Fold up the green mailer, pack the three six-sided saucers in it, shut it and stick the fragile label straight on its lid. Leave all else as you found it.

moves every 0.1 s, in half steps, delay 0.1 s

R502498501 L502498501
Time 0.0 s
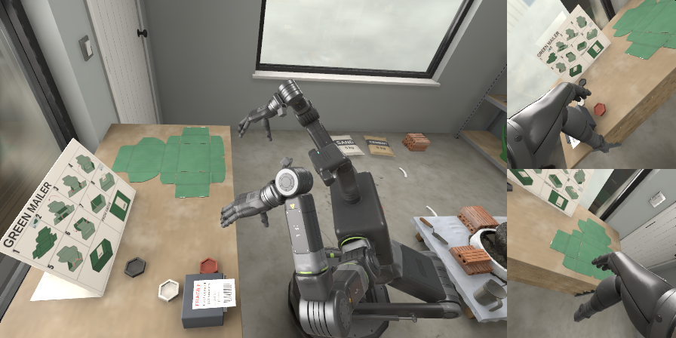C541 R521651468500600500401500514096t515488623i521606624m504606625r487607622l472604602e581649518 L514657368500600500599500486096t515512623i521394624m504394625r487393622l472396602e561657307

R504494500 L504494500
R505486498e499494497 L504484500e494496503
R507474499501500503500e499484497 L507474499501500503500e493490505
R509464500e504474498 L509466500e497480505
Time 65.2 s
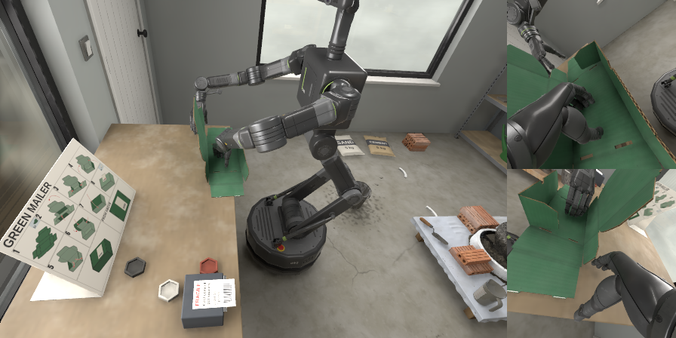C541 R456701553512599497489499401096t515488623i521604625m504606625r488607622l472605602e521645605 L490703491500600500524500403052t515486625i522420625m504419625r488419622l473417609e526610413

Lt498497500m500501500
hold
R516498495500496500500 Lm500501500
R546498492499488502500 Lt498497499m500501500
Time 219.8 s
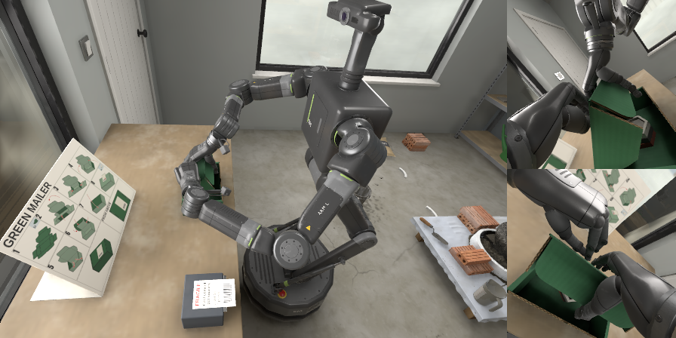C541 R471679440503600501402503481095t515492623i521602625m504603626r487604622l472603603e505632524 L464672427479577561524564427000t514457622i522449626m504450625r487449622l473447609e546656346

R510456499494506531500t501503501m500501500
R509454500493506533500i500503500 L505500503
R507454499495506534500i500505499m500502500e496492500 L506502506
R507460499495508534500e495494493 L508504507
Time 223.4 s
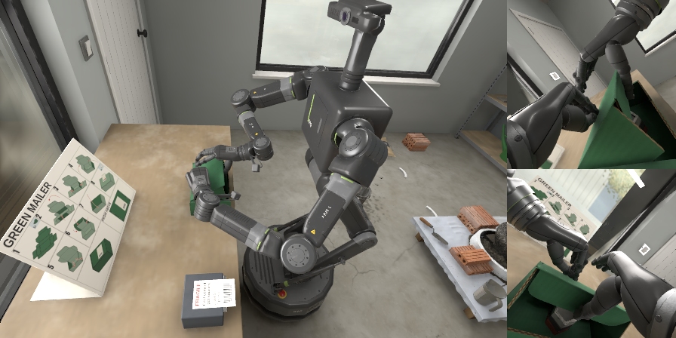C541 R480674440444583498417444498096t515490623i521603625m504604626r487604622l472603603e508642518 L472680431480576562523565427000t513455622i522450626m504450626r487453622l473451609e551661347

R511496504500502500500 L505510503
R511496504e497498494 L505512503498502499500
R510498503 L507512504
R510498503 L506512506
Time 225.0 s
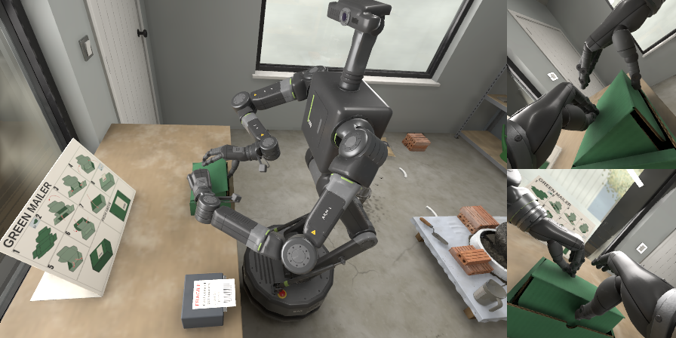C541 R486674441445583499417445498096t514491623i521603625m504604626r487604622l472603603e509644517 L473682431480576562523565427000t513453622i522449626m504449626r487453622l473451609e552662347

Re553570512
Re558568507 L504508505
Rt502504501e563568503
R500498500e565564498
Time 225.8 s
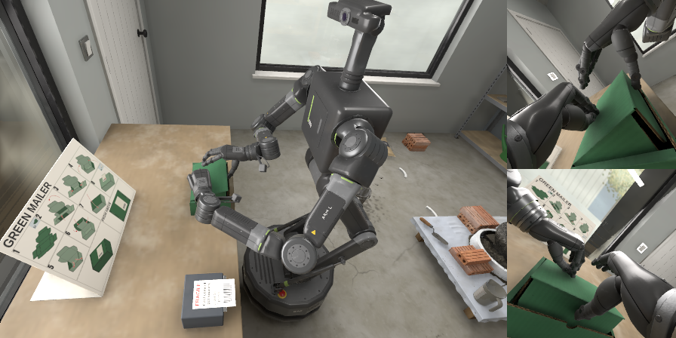C541 R486674441445584499417445498096t515490623i521603625m504604626r487604622l472603603e537673517 L473683431481576562523565427000t513453622i522450626m504449626r487453622l473451609e552662347

Re582546473
Re585542468
R499498502t502504501e587536464
R515490513501490498500e561520498 L504510505
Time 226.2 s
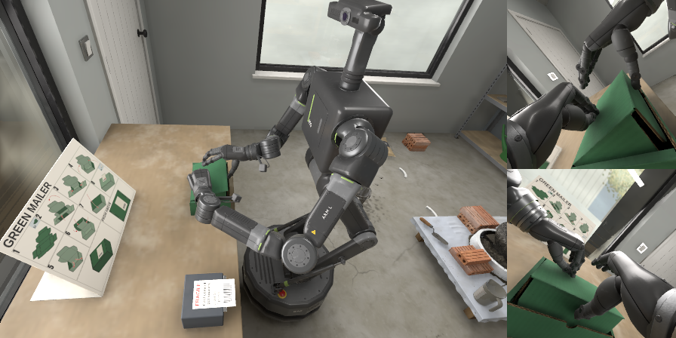C541 R486674441445584499416445498096t516491623i521603625m504604626r487604622l472603603e555682510 L473683431480576562523565427000t513453622i522450626m504449626r487453622l473451609e552662347

R534480526501474494500e527502545 L507512504
R533480535502466492500t500502501e502488577 L507512504t502501501i499503499m500501499r500496500l500497500
R521486537505462491500t499498500e487478589 L507508504500500500500t502500500m500501498l500496500
R509488537507462492500t498497500e477468590 L507510504
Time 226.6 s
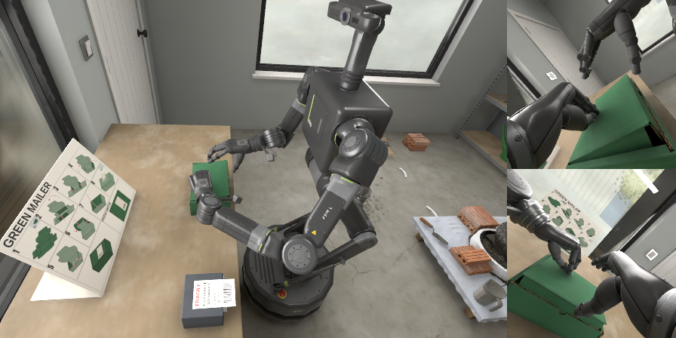C541 R492671447451586490416450478095t517493624i521603625m504604626r487604622l472603603e557681523 L474684432481576562523564427000t513454622i522449626m504449626r487450621l473449609e553662347

R503490536507462492500e473460593 L508514502t503497499i499505498m501503498
R501490535507464492500t499499500e472450594 L508518502t503494498i498508497m501504498
R500490537507464492500 L508518502t503493498m501505498
R500490537506464494500 L508514502t503495499
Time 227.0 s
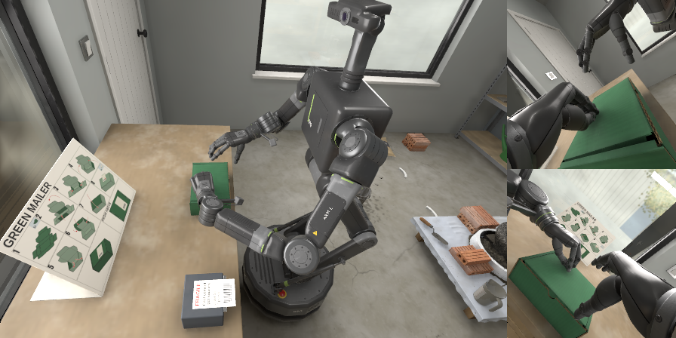C541 R493669454459589482423456454096t515490624i521603625m504604626r487604622l472603603e551670543 L476687432481576562522565427000t513452622i521448626m504448626r487449622l473447609e555663347

R498492536506462494500 L505512503t502504501i500503499m500502499
R499492534507462492500 L503514502t503501500i500509497m500505498r500504500l500504500e499500497
R499492534508464491500 L503516502e501500498
R498492536507464492500 L506518501
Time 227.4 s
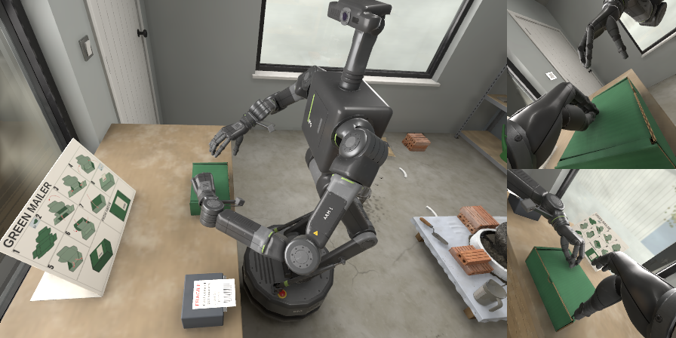C541 R493668461469592477437462432096t515491624i521603625m504604626r487604622l472603603e547654560 L476687432480576562522565427000t513452621i522449626m503448626r487452622l473450610e555663347

R498492536507462492500 L506520501
R497492533507464492500 L506522501m501506498
R497492533507464492500 Lr501502499
R497492533507464492500
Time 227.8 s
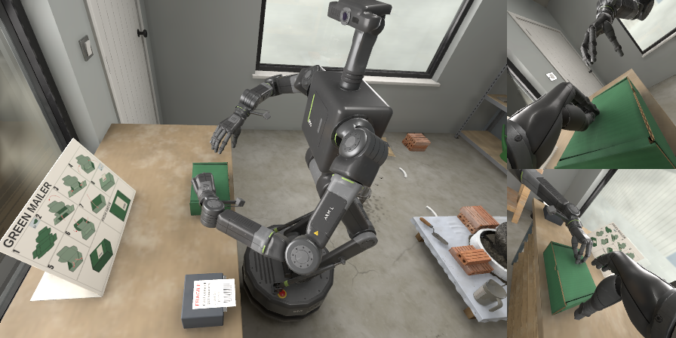C541 R493666467478595476453468418096t515491624i521603625m504604626r487604622l472603603e546641569 L476687432479576562522566428000t513452621i522450626m503447626r487452622l473451609e555664347

R497492533508464491500
R498492531508464491500
R498492531507462492500
R498492531507462492500
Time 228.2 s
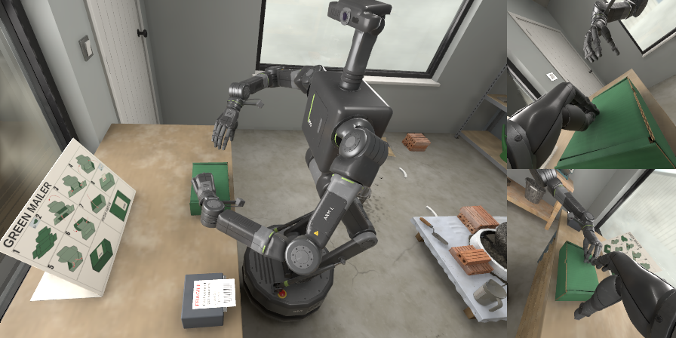C541 R493665476491597477478476406096t515491624i521603625m504604626r487604622l472603603e545630573 L476687432479575562522566428000t513452621i523450626m503447626r488453622l473451609e555664347

R498490531507464492500
R501492519506474494500
R501496507
R500500500
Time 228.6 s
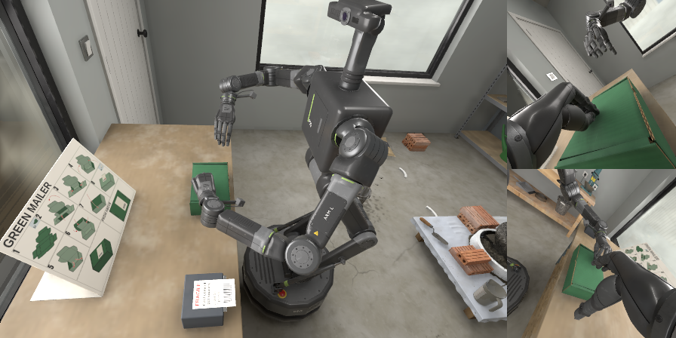C541 R494663480499598479495479402096t515491624i521603625m504604626r487604622l472603603e542630572 L476687432479575562522566428000t513452621i523450626m503448626r488453622l473451609e555664347

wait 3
R499500497
R498500495
hold
hold
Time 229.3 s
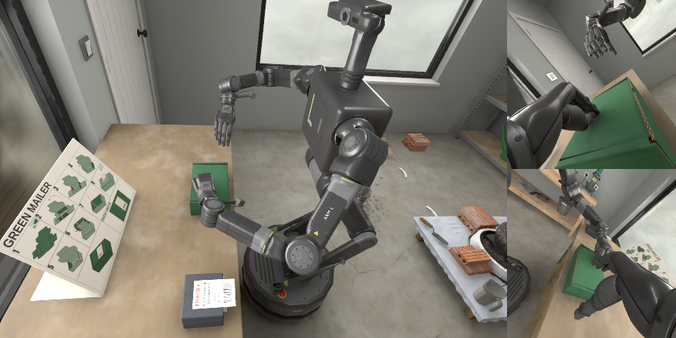C541 R494664480499598479495479402096t515491624i521603625m504604626r487604622l472603603e542630571 L476687432479575562522566428000t513452621i523450626m503447626r488453622l473451609e555664347

R497500501i500499500 L506514501r500501500
R492500502t500506501i500493501m500495500r500494500l500496502 L511480497498500496500t503503502i499504499m501503499r499498500l499498500
R486498504t500512500i500488500m500489499r500489500l500491504 L518442485499494497500t503512503i499494501m500494500r499491501l498490501
R486496504t500512500i500488500m500489500r500489500l500492504 L532424460503482502500t502519503i500484501m500481502r499481501l498482501
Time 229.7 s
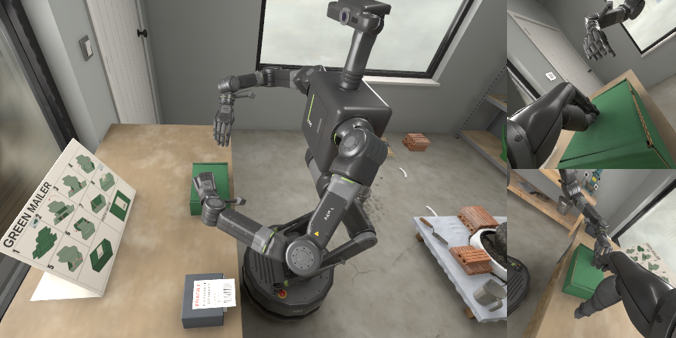C541 R492664480499598480495480402091t515494625i521599626m504601626r488601622l472601604e541630571 L477685432480576561523565427000t513455622i522450625m504449626r487452621l473450609e556663346

R488498505t500510500i500490500m500488500r500489500l500494503 L552436437507474504500t502521502i500485500m500486500r499480500l500482500
R488498505t500510500i500489500m500488500r500489500l500493503 L566452427509468505500i499484499m500488499r501486500e602460422
R488498505t500512500i500489500m500488500r500488500l500490502 L568458424509466505500r501492499l501493499e609450426
R485498506t500511500i500490500m500488500r500488500l500489501 L567460423509466505500l501496499
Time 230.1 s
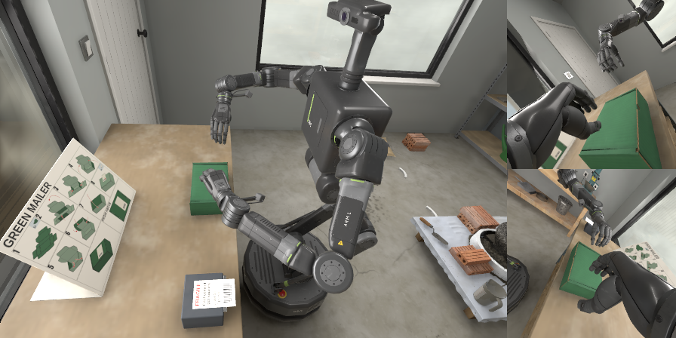C541 R489664481499598479495479402057t515510625i521582626m504584625r488584622l472589609e540631570 L489671417464572559536569437029t515476625i521432626m504431626r487431622l472430610e576653327

R486500508t500510500i500489500m500488500r500488500l500489500 L565462426509466505500
R486500508t500509500i500487500m500488500r500488500l500489500 L558464434507470504500l500499500e606450468
R488500505t500509500i500492500m500489500r500489500l500488500 L549470442507474504500e598462484
R489498503t500510500i500493500m500495500r500494500l500489500 L539476451505478503500e585478500
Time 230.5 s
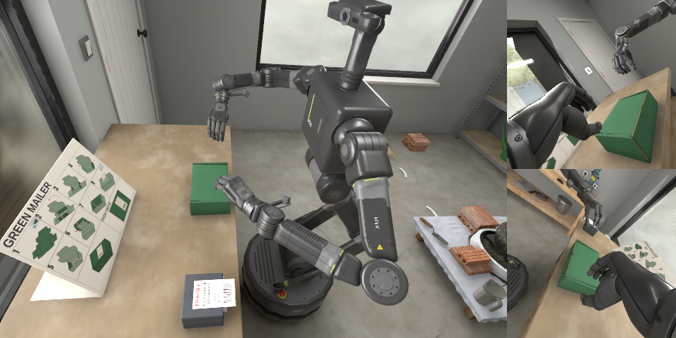C541 R486664483499598479495479402031t515522625i521568626m504569625r488569622l472574610e539631570 L501663403449568553546574451032t515477625i521430626m504430626r488429621l473428609e598643320

Rt500504500m500496500r500496500l500495500 L524488470
Rt500504500l500497500 L506496490500496500500
Rt500504499i500497499m500497500
Rt500502500i500500499m500499500
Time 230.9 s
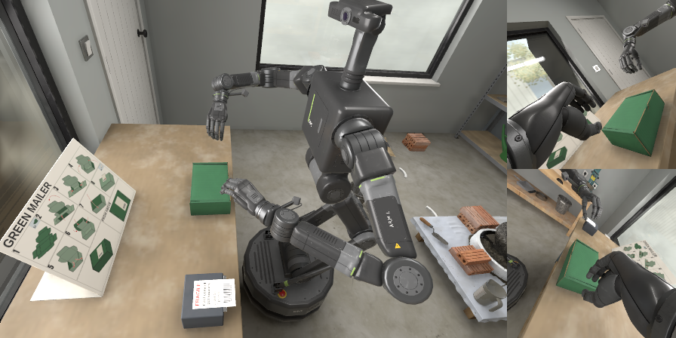C541 R486664483499598480495480402021t515528625i521564626m504565625r488565622l472568609e539631569 L504662399446567551549574454032t515477625i521430626m504430626r488429621l472428609e604641320

Ri500501500
L500500500
L498500499
hold
hold
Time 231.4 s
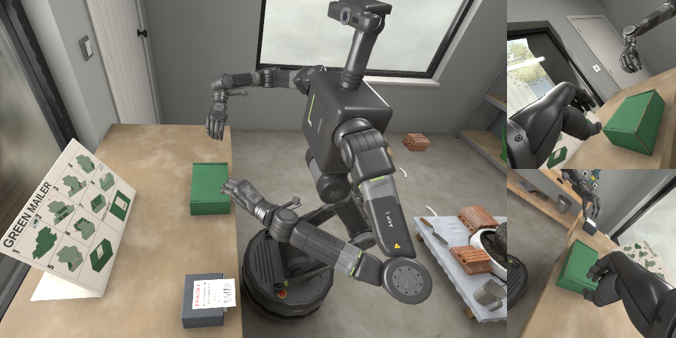C541 R485664483499598480495480402021t515529625i521565626m504564625r488565622l472567609e539631569 L503662399446567551549574454032t515477625i521430626m504430626r488429621l472428609e604641320

hold
L498502499
L498508496501496498500
L493516492500492496500
L490526485497486494500
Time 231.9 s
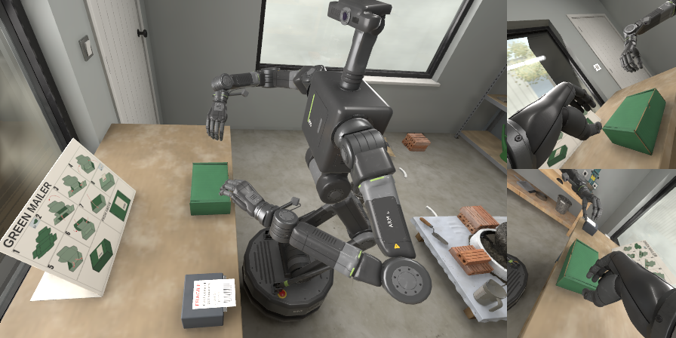C541 R486664483499598480495480402021t515529625i521565626m504564625r488565622l472567609e539631569 L503664398445568549551574456032t515477625i521430626m504430626r488429621l472428609e605642320

L487534479496482491500
L489540471498476492500
L488544464498472492500e493476487
L492546457497470494500e486464480
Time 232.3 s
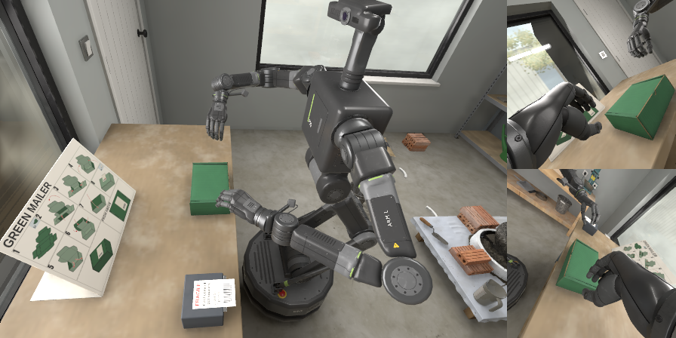C541 R485664483499598480495480402021t515529625i521565626m504564625r488565622l472567609e539631569 L500672392443572539562569464032t515477625i521430626m504430626r488429621l472428609e603638318

L496542447497468498500e484458479
L503536442498468503500e488458481
L512526438500470509500e487454483
L520516436500472512500e490454485
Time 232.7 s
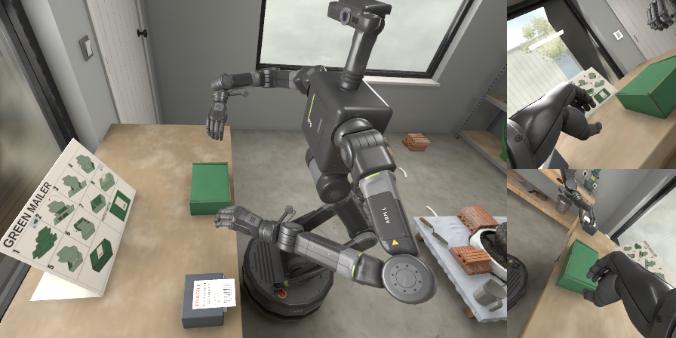C541 R485664483499598480495480402021t515529625i521565626m504564625r488565622l472567609e539631569 L500679381435572526568569476032t515477625i521430626m504430626r488429621l472428609e601631315

L526506434502474517500e487454486
L532500431504476518500e486454488
L537498422504476518500e489458491
L543496416504474518500e492456491
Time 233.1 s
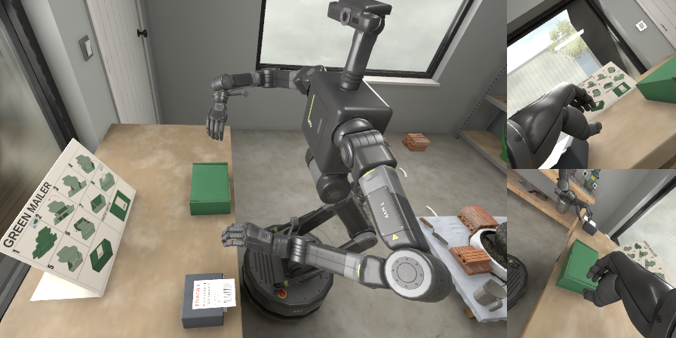C541 R486664483499598480495480402021t515529625i521565626m504564625r488565622l472567609e539631569 L506680366424563514562578490032t515477625i521430626m504430626r488429621l472428609e598621312

L547490412501474519500
L550482416498478520500
L553478422498480520500
L552472433499484518500
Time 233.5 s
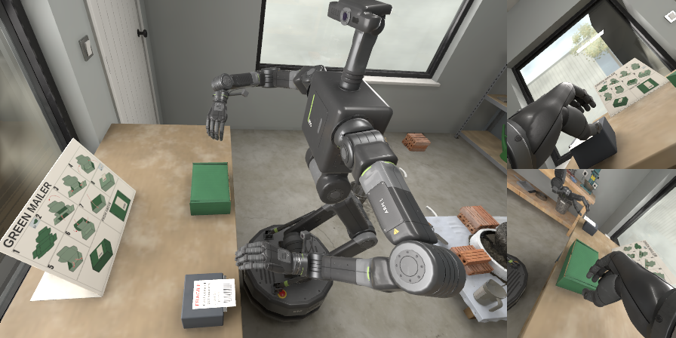C541 R485664483499598480495480402021t515529625i521565626m504564625r488565622l472567609e539631569 L516677347414552502552586500032t515477625i521430626m504430626r488429621l472428609e597612311

R499500502 L549472442497486517500
L541472452498488515500
Re500500500 L536476461498492512500e504484500
L526480471500494509500
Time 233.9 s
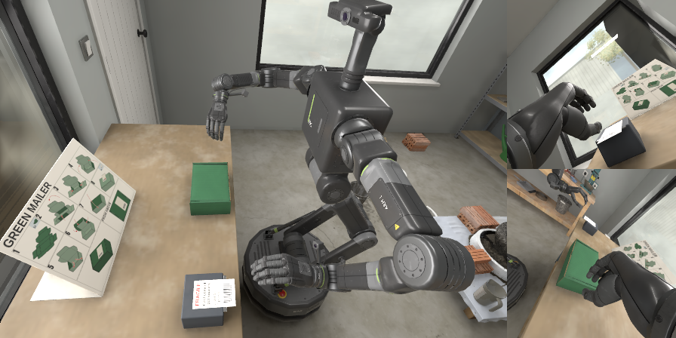C541 R486664483499598480495480402021t515529625i521565626m504564625r488565622l472567609e539631569 L527670335409540493540591503032t515477625i521430626m504430626r488429621l472428609e596604310

L517486482499496506500
hold
L501498498
hold
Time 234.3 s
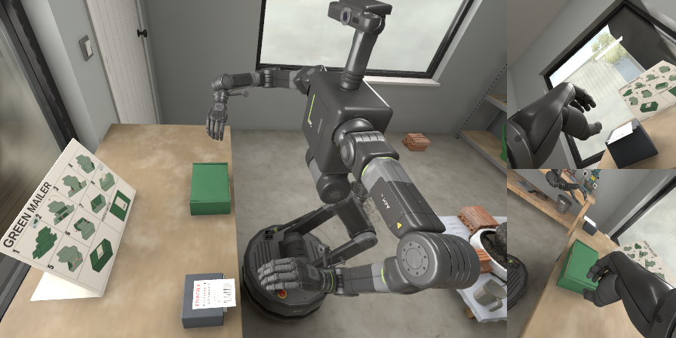C541 R486664483499598480495480402021t515529625i521565626m504564625r488565622l472567609e539631569 L529668332408538492538593503032t515477625i521430626m504430626r488429621l472428609e596603310

hold
L496504502
L490528501
L481554501
L475570500501498503500
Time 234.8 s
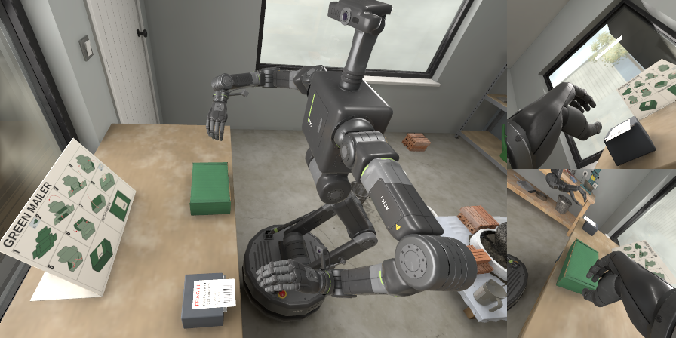C541 R486664483499598480495480402021t515529625i521565626m504564625r488565622l472567609e539631569 L527674332408538491537593503032t515477625i521430626m504430626r488429621l472428609e597609310

L470570499
L460558498500500500500
L451546498
L466526499
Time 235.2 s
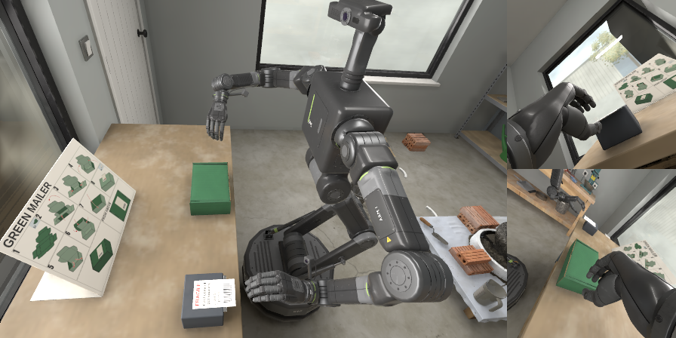C541 R486664483499598480495480402021t515529625i521565626m504564625r488565622l472567609e539631569 L519687331407537491536593504032t515477625i521430626m504430626r488429621l472428609e597624313

L487508499
hold
hold
hold
L479498500
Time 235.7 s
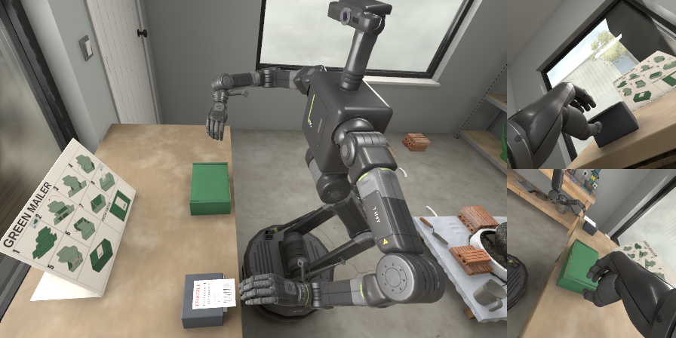C541 R486664483499598480495480402021t515529625i521565626m504564625r488565622l472567609e539631569 L518688331407537491537593504032t515477625i521430626m504430626r488429621l472428609e597625313

L460498498
L449498497
L454500497
L471498498
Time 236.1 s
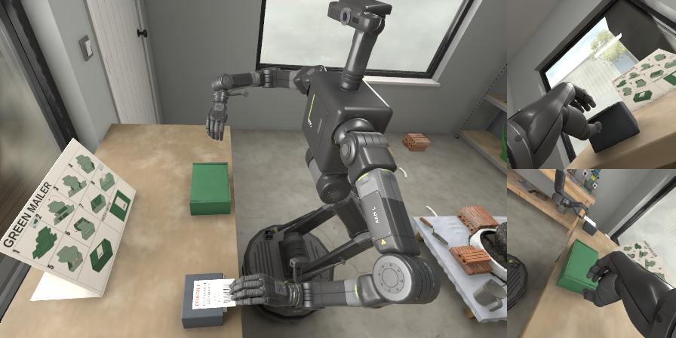C541 R485664483499598480495480402021t515529625i521565626m504564625r488565622l472567609e539631569 L508688330407537491537593504032t515477625i521430626m504430626r488429621l472428609e595628314

L491498500
hold
hold
Lt500496500i500504500m500504500r500502500l500503500
Lt500494500i500507500m500506500r500504500l500505500
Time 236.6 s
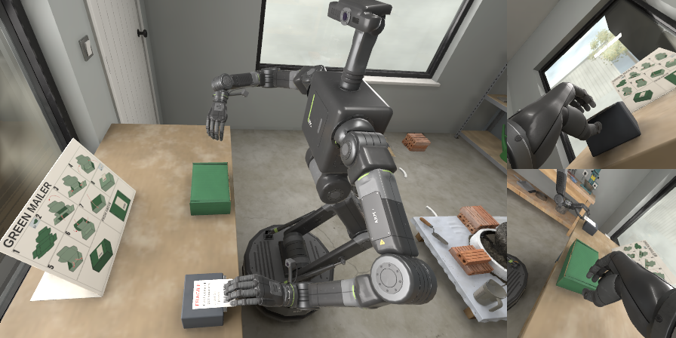C541 R486664483499598480495480402021t515529625i521565626m504564625r488565622l472567609e539631569 L507688330408537491537593504031t515476625i521430626m504430626r488429621l472428609e595628314

Lt500494500r500504500l500505500
Lt500495500i500507500m500506500r500504500l500505500
Lt500495500i500507500m500506500r500504500l500505500
Lt500495500i500507500m500506500r500504500l500505500
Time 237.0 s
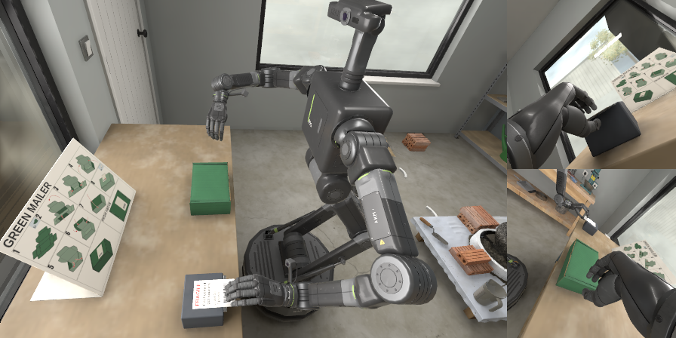C541 R485664483499598480495480402021t515529625i521565626m504564625r488565622l472567609e539631569 L507688330408537491537593504015t515469625i521439626m504438626r488435621l472435609e595628314

Lt500495500i500507500m500506500r500504500l500505500
Lt500495500i500507500m500506500r500504500l500505500
Lt500495499i500506499m500506499r500504500l500505500
Lt499495500m500506500r500504500l500505500
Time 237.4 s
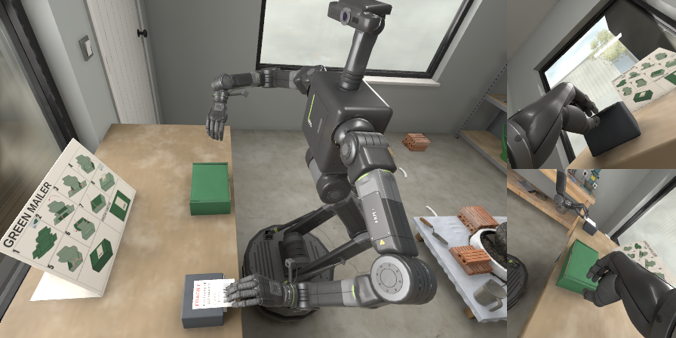C541 R485664483499598480495480402021t515529625i521565626m504564625r488565622l472567609e539631569 L507688330407537491537593504002t516463625i521447626m504446626r488440621l472441609e595628314

Lt499495500m500504500r500504500l500505500
Lt500498499i500504499m500501499r500507500l500508500
Lt501492497i500507498m501502498r500511500l500507500
Lt502487494i499510496m501503497
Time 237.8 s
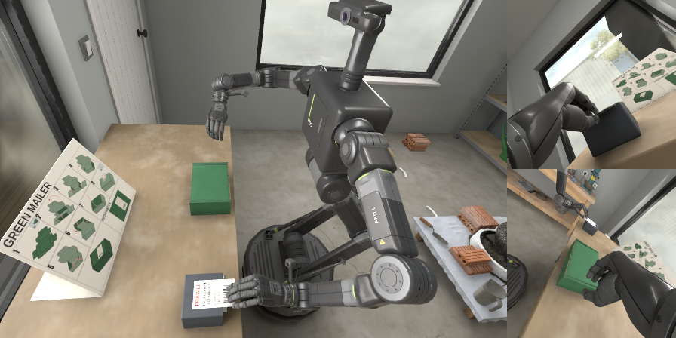C541 R486664483499598480495480402021t515529625i521565626m504564625r488565622l472567609e539631569 L507688330407537491537593504000t515462625i521448626m504447626r487447622l472449610e595628314

Lt502487495
L502498501t502486495i499510496m500505498
L514492503m500504499
L528484504
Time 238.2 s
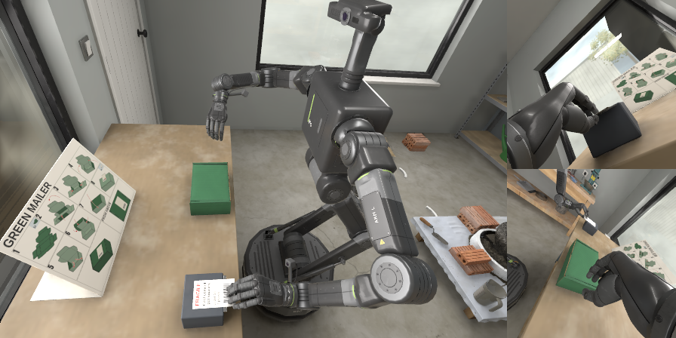C541 R485664483499598480495480402021t515529625i521565626m504564625r488565622l472567609e539631569 L507687330407537491536593504000t515461624i522449626m504448625r487450623l472451609e595628314

L538476506r501504498
L536470505
L528468504
L523466504
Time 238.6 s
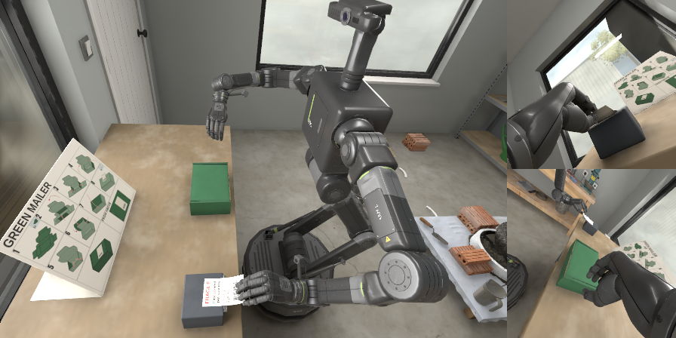C541 R486664483499598480495480402021t515529625i521565626m504564625r488565622l472567609e539631569 L515682331408537491537593504000t515460624i522449626m504448625r488454621l472451609e596620312

L520464502
L520464502
L519454504
L519444504
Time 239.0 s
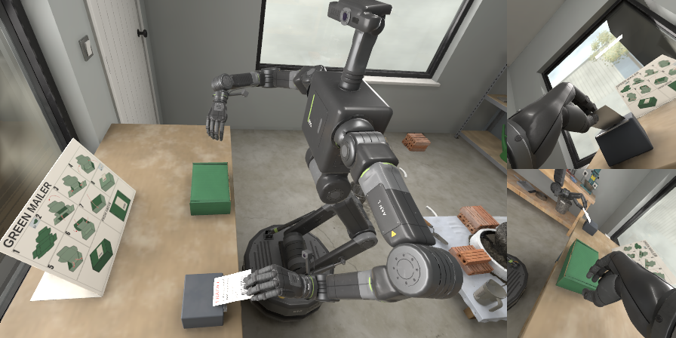C541 R485664483499598480495480402021t515529625i521565626m504564625r488565622l472567609e539631569 L519674331408537491537593504000t515460624i522449626m504448625r488454621l472451609e597611311

L517442503
L515444502
L508464502
hold
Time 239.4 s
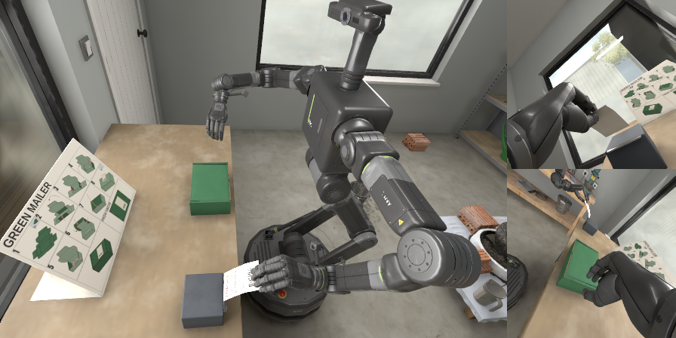C541 R486664483499598480495480402021t515529625i521565626m504564625r488565622l472567609e539631569 L523663332408537491537593504000t515460624i522449626m504448625r488454621l472451609e596600310

hold
hold
L486500541
L473500581
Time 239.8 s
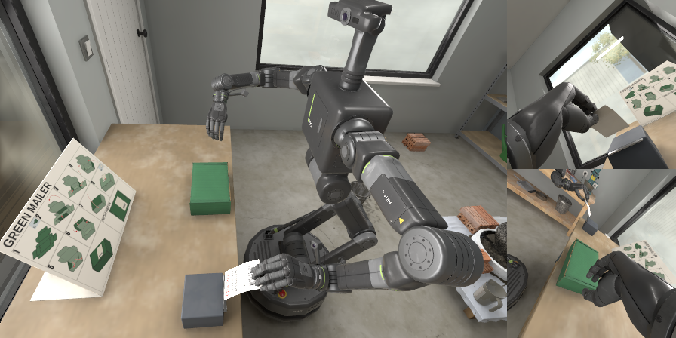C541 R486664483499598480495480402021t515529625i521565626m504564625r488565622l472567609e539631569 L522664335408537491537593504000t515460624i522449626m504448625r488454621l472451609e596601310

L466500600500498500500
L466502600
L467502599
L467502599500500500500
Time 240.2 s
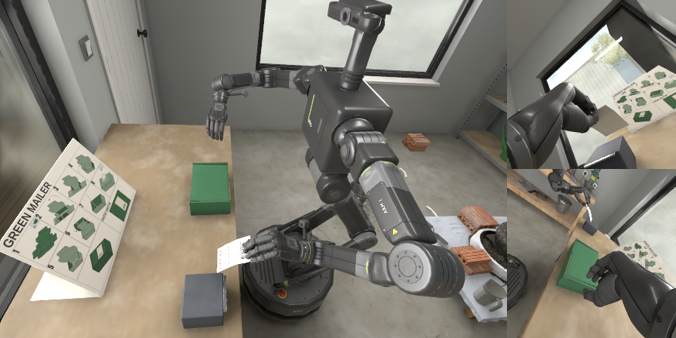C541 R485664483499598480495480402021t515529625i521565626m504564625r488565622l472567609e539631569 L515664355408537490537593504000t515460624i522449626m504448625r488454621l472451609e596617311

L468502601500498500500e485600522
L469502600
L467502599t503488496m500504498
L468502597
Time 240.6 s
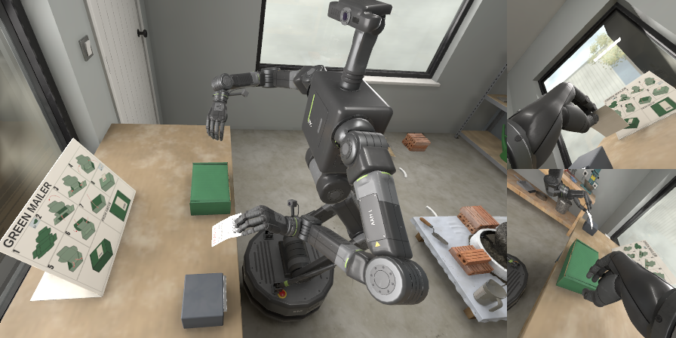C541 R485664483499598480495480402021t515529625i521565626m504564625r488565622l472567609e539631569 L509665374408537488537593505000t515460624i522449626m504448625r488454621l472451609e594633315

L467502599500500500500
L467502599
L467502599e458592575
L468504597500500500500e455582580
